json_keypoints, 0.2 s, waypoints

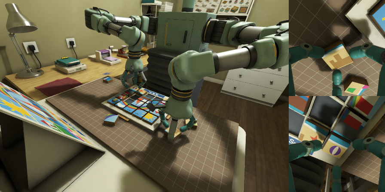R 377 -74 59, 1 -1 -100, 7 -100 1, 61, tips 0 -37 140, 34 19 140, -34 19 140. L 509 240 27, 1 1 -100, -23 -97 -1, 48, tips 0 31 133, 28 -16 133, -28 -16 133. Base. Camera 845 359 377, -68 -52 -52, -63 78 4
{"right": {"points": [376.1, -72.3, 179.1, 373.9, -33.4, 58.6, 379.8, -114.1, 59.6], "thumb": [0.0, -37.5, 139.8], "index": [33.9, 19.2, 140.4], "middle": [-33.9, 19.3, 140.4]}, "left": {"points": [508.6, 238.5, 147.5, 501.6, 206.5, 27.1, 517.0, 272.7, 27.8], "thumb": [0.0, 31.4, 133.1], "index": [28.0, -16.0, 132.7], "middle": [-28.0, -15.9, 132.8]}, "base": [0.0, 0.0, 0.000]}

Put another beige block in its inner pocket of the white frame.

{"right": {"points": [375.7, -84.1, 180.0, 372.9, -36.5, 59.4, 380.0, -134.4, 60.6], "thumb": [0.0, -48.5, 146.8], "index": [41.9, 24.2, 146.4], "middle": [-41.9, 24.3, 146.4]}, "left": {"points": [508.4, 238.5, 147.6, 503.4, 215.3, 27.4, 514.8, 264.0, 27.9], "thumb": [0.0, 30.4, 133.1], "index": [26.0, -15.0, 131.7], "middle": [-26.0, -14.9, 131.8]}, "base": [0.1, -0.1, 0.000]}
